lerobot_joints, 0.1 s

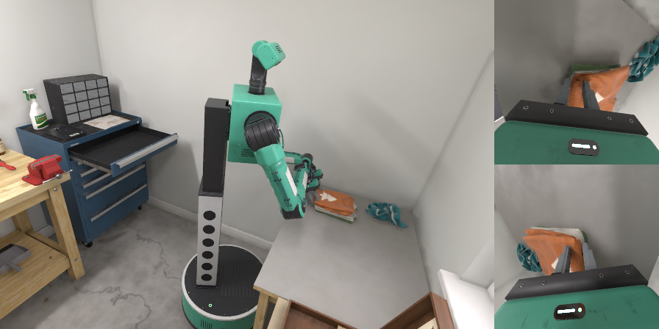R joints 27 -1 -73 86 -8 -98 2, 484 84 872, 51 -22 -83, -76 32 -56, 24. L joints 1 23 -19 106 22 -65 -89, 542 217 868, 50 -21 -84, 77 -32 55, 24. Torso joints 821. Base. Camera -45 -1174 1740, 7 88 -47, 99 -3 10
{"right_j1.pos": 27.5, "right_j2.pos": -1.3, "right_j3.pos": -72.6, "right_j4.pos": 85.8, "right_j5.pos": -8.5, "right_j6.pos": -98.1, "right_j7.pos": 2.2, "right_grip.pos": 22, "left_j1.pos": 0.6, "left_j2.pos": 22.7, "left_j3.pos": -18.7, "left_j4.pos": 105.9, "left_j5.pos": 21.6, "left_j6.pos": -64.9, "left_j7.pos": -89.3, "left_grip.pos": 22, "t1.pos": 820.6, "forward.pos": 0.0, "left.pos": 0.0, "turn_left.pos": 0.0}

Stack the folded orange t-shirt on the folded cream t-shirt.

{"right_j1.pos": 27.3, "right_j2.pos": -1.3, "right_j3.pos": -72.8, "right_j4.pos": 86.4, "right_j5.pos": -8.8, "right_j6.pos": -98.5, "right_j7.pos": 2.4, "right_grip.pos": 22, "left_j1.pos": 0.2, "left_j2.pos": 23.0, "left_j3.pos": -18.6, "left_j4.pos": 106.7, "left_j5.pos": 21.7, "left_j6.pos": -65.2, "left_j7.pos": -89.2, "left_grip.pos": 22, "t1.pos": 820.7, "forward.pos": 0.0, "left.pos": 0.1, "turn_left.pos": 0.0}
